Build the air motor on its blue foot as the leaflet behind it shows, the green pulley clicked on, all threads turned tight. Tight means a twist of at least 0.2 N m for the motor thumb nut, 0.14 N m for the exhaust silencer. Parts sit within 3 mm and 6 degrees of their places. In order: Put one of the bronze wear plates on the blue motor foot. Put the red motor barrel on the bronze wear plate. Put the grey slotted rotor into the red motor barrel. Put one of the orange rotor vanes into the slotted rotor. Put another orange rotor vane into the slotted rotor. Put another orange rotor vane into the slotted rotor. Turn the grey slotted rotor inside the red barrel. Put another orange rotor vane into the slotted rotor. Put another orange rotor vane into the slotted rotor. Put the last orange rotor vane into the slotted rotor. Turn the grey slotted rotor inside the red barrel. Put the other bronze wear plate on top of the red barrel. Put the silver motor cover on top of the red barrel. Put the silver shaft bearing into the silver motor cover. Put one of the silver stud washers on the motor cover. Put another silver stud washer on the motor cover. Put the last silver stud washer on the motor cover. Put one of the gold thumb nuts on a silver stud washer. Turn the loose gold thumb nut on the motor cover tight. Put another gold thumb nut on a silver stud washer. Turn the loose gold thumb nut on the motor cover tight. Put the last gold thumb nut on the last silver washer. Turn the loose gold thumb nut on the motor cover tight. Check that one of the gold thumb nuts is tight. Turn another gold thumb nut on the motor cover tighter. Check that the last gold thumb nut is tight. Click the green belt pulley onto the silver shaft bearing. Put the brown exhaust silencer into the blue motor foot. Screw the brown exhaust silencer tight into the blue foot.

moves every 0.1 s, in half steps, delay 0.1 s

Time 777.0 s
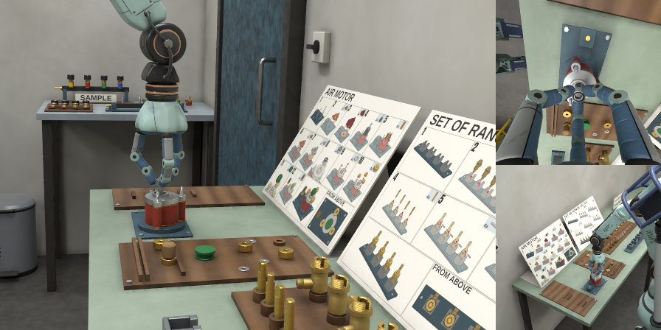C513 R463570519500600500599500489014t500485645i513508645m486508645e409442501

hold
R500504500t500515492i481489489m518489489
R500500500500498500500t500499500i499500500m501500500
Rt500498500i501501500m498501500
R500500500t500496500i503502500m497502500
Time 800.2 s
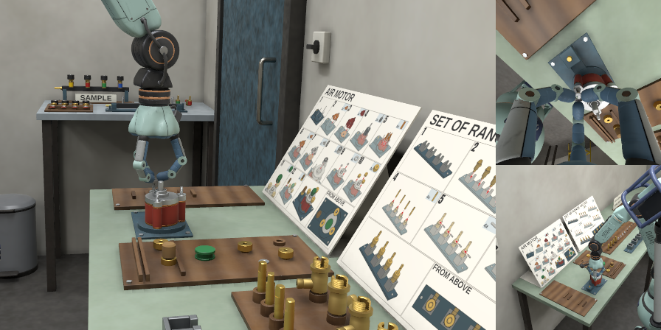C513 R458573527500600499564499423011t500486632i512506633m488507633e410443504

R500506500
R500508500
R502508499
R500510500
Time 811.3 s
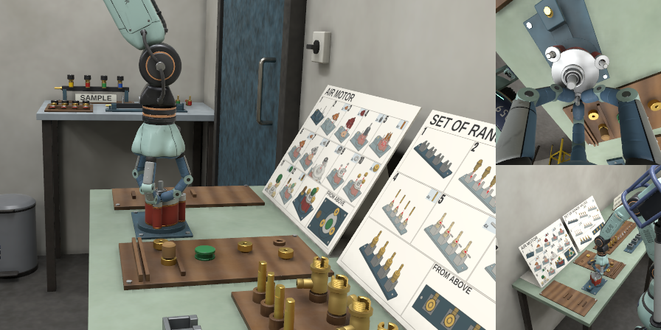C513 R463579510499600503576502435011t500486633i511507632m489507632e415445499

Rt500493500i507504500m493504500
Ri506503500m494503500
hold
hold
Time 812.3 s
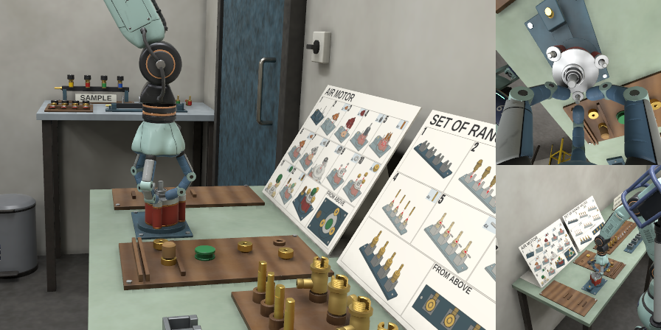C513 R462577510499600503576503435027t500478633i518511632m482511632e415444498

R500480500
R500488500
hold
hold
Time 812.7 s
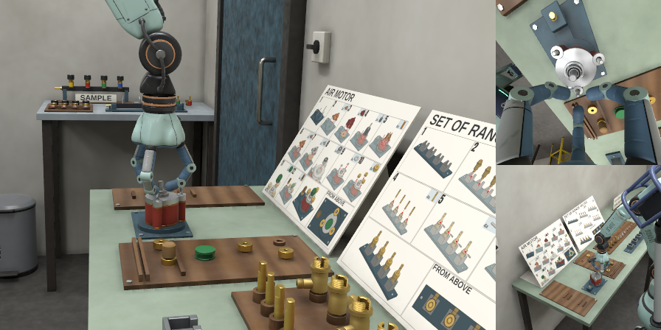C513 R462574510499600503576502435027t500478633i518511632m482511632e411443498

hold
Rt500498502i502501503m498501503
Rt500485511i513507511m487507511
Rt500466516i532518517m468518517
Rt500454512i545526512m455526512
Rt500461504i539523503m461523503
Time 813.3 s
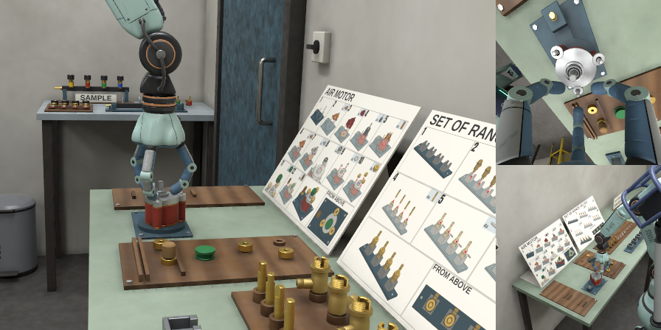C513 R462574510499600503576502435058t500463644i532518644m468518644e411443498

Rt500472498
Rt500486497
hold
hold
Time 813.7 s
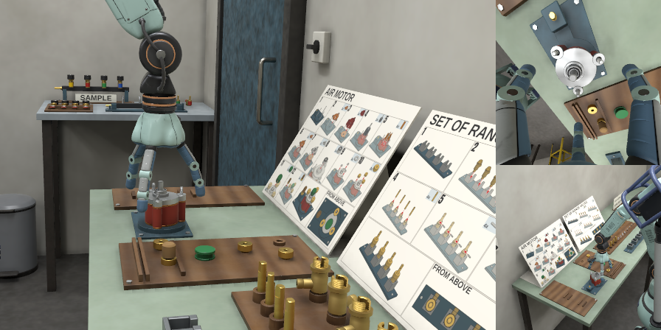C513 R462574510499600503576502435142t500420647i570540647m430540647e411443498

R500484493502496499500t500512500i491494499m509494499
R503470482500488500500t500513500
R510470454500466500500t500511500i491495499m508495499
R515480430497440499500t500507499i491495499m509495499
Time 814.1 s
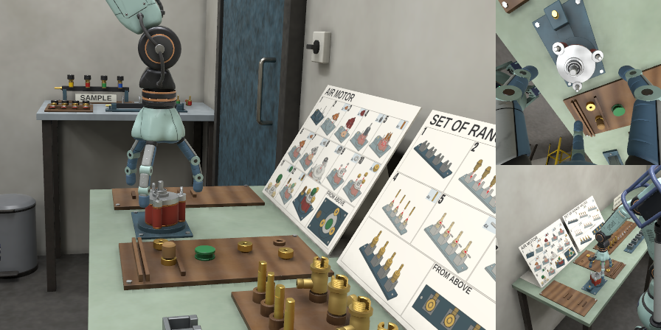C513 R463571509499600503578502438128t500428647i563536647m437536647e409441496

R518498419497420499500t500505500i490494500m510494500
R517518424497410499500t500505500i489494500m511494500
R513544441496414498500t500506500i489494500m511494500
R507562458498428497500t500507500i489494500m511494500
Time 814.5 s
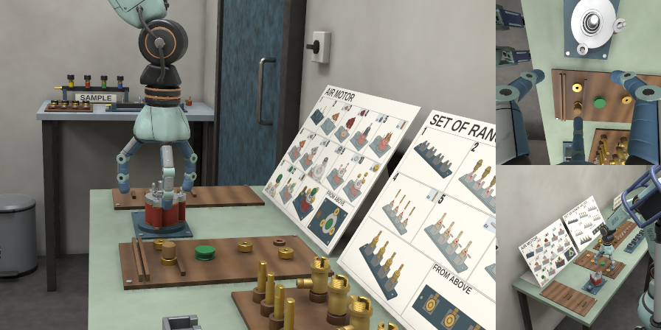C513 R466570493498600502599502488106t500436647i552530646m448530647e410442492

R504558479499456498500t500508500i489494500m511494500
R502542492497480499500t500508500i489494500m511494500
R501522497t500509500i490494500m510494500
Rt500509500i490494500m510494500
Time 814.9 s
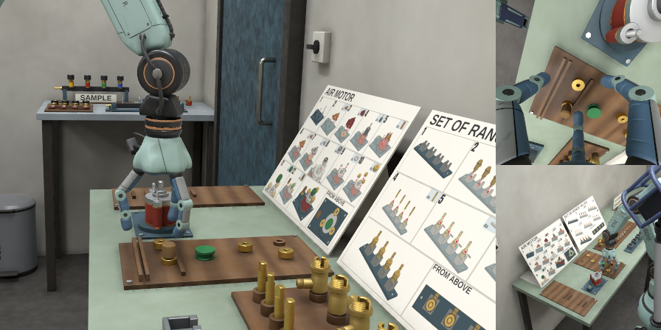C513 R467581487499600500597501524080t500445647i539522646m461522647e420447491

Rt500511500i490494500m510494500
Rt500512500i490494500m511494500
Rt500512500i490494500m510494500
R501502502t500512500i496498500m505497500
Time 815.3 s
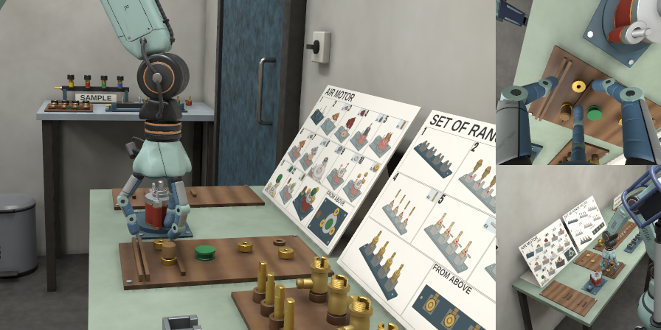C513 R467582487499600500597501524053t500459647i527515647m473515647e421447491

R500506500502498499500t500512500i496498500m504498500
R500508500t500504500
R498508501t500503499i493496498m507496498
R498510501t500505500i499499500m501500500
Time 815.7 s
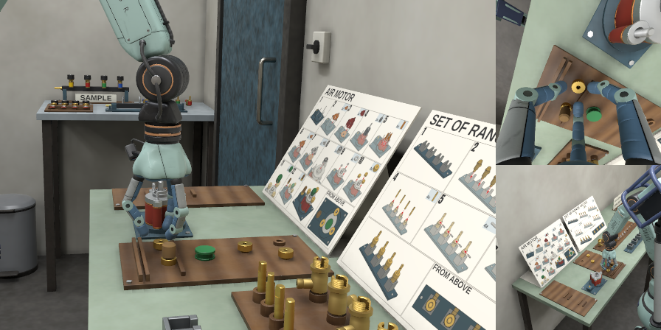C513 R467583487500600500597500525035t500472647i521512647m479512647e421447490

R500516500t500504499i497498499m503498499
R500522500t500503500i502501501m498501501
R500522500t500502500
R498514501
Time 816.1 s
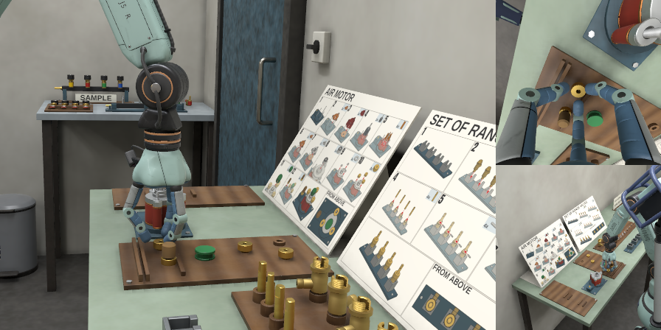C513 R467586487500600500597500525028t500476646i518510646m482510646e424449490

hold
R500500500m499501500
Rt500499501
Rt500504501i496497500m505498500
Rm504498500
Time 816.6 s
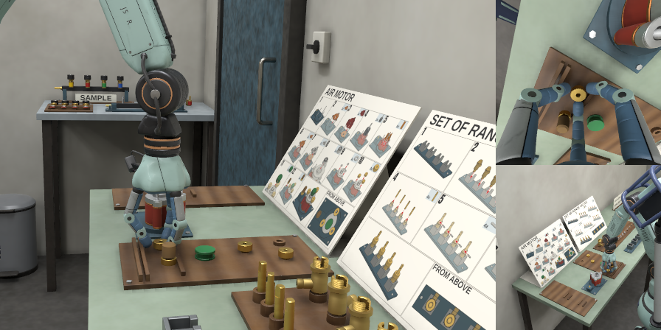C513 R467588487500600500597500525029t500478646i519511647m481511646e425450490

Rt500506500i495497500m504498500
Rt500503499i497499499m503498499
Rt500508496i491495495m509495495
Rt500512494i485491491m516491491
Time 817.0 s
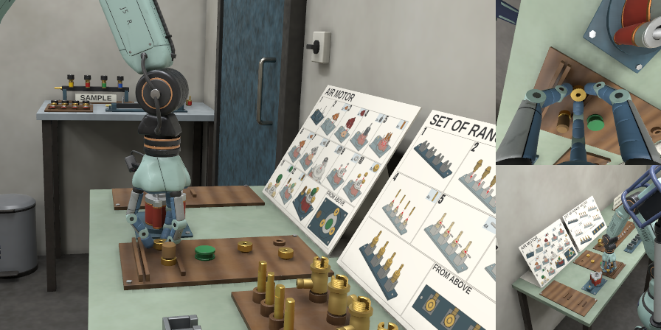C513 R467588487500600500597500525023t500481648i517510647m483510647e425450490

Rt500513493i483490490m517490490
hold
Ri485491491
hold
